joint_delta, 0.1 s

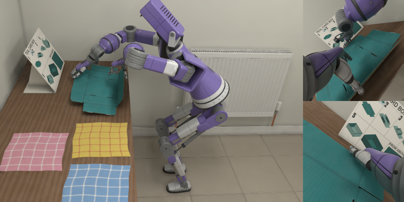R joints -52 145 80 83 61 -58 59, 682 -139 19, 0 0 -100, 100 0 0, 0, tips 64 95 80, 23 80 105, 5 84 111, -13 78 106. L joints 152 24 -106 128 63 -69 93, 452 -37 104, 5 -1 -100, -94 34 -5, 68, tips 14 10 124, 15 -103 124, 6 -43 74, -10 -40 66. Torso joints 268. Base. Camera 466 1730 1051, -11 -84 -54, -99 9 6

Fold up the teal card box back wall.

R501500500501500499500500t501500500i500500499m500500500 L497563493499515576369501t501501500i500497499m500500500r500499499 B500500500
